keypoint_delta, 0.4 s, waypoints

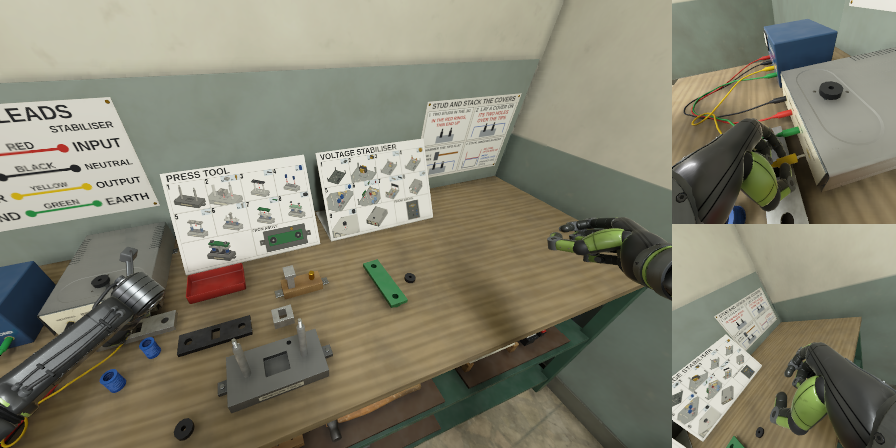R 372 285 360, -50 50 71, 82 1 57, 13, tips 17 27 106, 17 67 108, 7 43 74, -10 41 66, -22 39 60. L -490 576 383, -11 88 46, 91 -10 41, 2, tips 18 -34 106, 18 -57 108, 7 -45 63, -10 -43 56, -22 -42 51. Base. Camera 601, 0 59 81, 100 0 0

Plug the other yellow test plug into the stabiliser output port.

R500500500504499504496499498i500501500m500500500r500500499l500500499 L496500512496500498504500502t501497499i501505497m500500500r500500500l500500500 B500500500
